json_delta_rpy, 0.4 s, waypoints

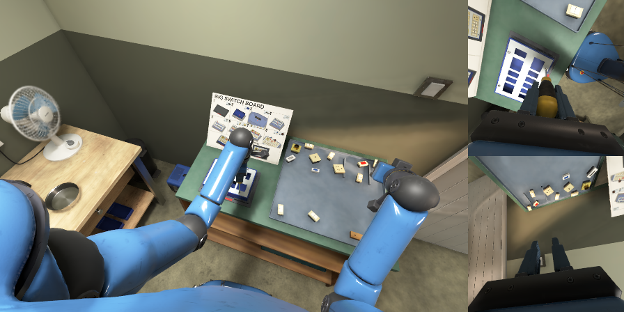R 542 -359 410, 75 -23 -62, 29 96 0, 26. L 543 86 212, 0 0 -100, -99 -13 0, 30. Base. Camera 102 15 945, 58 13 -80, 21 -98 0

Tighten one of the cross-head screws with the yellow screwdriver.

{"right": {"position": {"x": 0.0, "y": 0.0, "z": -0.1}}, "left": {"position": {"x": 0.9, "y": 0.6, "z": -4.4}, "rotation": {"roll": 0.0, "pitch": -0.1, "yaw": -28.2}, "grip": 0.00}, "base": {"forward": -0.2, "left": -0.1, "turn_left": 0.0}}
